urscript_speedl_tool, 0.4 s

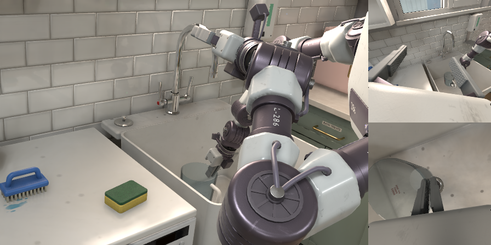R 177 801 1344, -28 93 25, 79 7 61, 7. L 96 201 877, -34 7 94, 88 37 29, 104. Camera 942, 4 41 91, 99 -11 0

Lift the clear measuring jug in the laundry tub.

speedl(in_tool([0.024, 0.089, 0.014, -0.15, 0.04, 0.37]), a=5) # right
rq_move(255) # right
speedl(in_tool([0.001, 0.001, 0.000, 0.00, 0.00, 0.00]), a=5) # left
rq_move(0) # left
